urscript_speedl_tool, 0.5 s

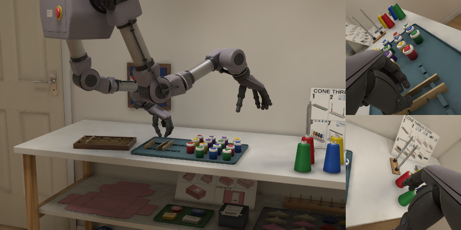R 294 347 1834, 0 100 0, 82 0 57, 96, tips 15 -12 123, 26 105 124, 5 106 125, -16 106 122, -40 102 103. L -47 541 2196, 8 100 -3, -94 8 32, 13, tips 15 -33 124, 22 -61 125, 5 -61 125, -11 -40 66, -27 -38 59. Base. Camera 610, 0 20 98, 100 0 0

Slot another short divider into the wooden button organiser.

speedl(in_tool([0.000, 0.000, 0.000, 0.00, 0.00, 0.00]), a=5) # right
rq_move(0) # right
set_thumb([0.000, 0.000, 0.000]) # right
set_index([0.000, 0.000, 0.000]) # right
set_middle([0.000, 0.000, 0.000]) # right
set_ring([0.000, 0.000, 0.000]) # right
set_little([0.000, 0.000, 0.000]) # right
speedl(in_tool([-0.006, -0.040, 0.044, 0.00, 0.00, 0.03]), a=5) # left
rq_move(219) # left
set_thumb([0.000, 0.000, 0.000]) # left
set_index([0.000, 0.000, 0.000]) # left
set_middle([0.000, 0.000, 0.000]) # left
set_ring([0.000, 0.000, 0.000]) # left
set_little([0.000, 0.000, 0.000]) # left
set_base([0.000, 0.000, 0.000])
